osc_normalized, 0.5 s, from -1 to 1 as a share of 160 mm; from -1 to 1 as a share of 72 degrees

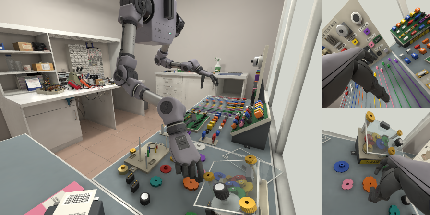R 456 -473 40, 5 7 -100, 76 -65 -1, 24, tips 16 19 116, 23 73 117, 5 44 73, -11 40 64, -27 37 58. L 289 320 189, 24 0 -97, -97 0 -24, 96, tips 15 12 123, 26 -105 124, 5 -106 125, -16 -106 122, -40 -102 103. Base. Camera 579 -838 391, -51 80 -31, 85 53 -1

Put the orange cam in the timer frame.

[0.000, 0.000, 0.000, 0.000, 0.000, 0.000, 0.26, -0.001, -0.003, -0.006, 0.000, 0.005, -0.005, 0.000, 0.003, 0.002, 0.000, 0.000, 0.003, 0.001, 0.003, 0.002, 0.000, 0.000, 0.000, 0.000, 0.000, 0.000, -1.00, 0.000, 0.000, 0.000, 0.000, 0.000, 0.000, 0.000, 0.000, 0.000, 0.000, 0.000, 0.000, 0.000, 0.000, 0.000, 0.000, 0.000, 0.000]
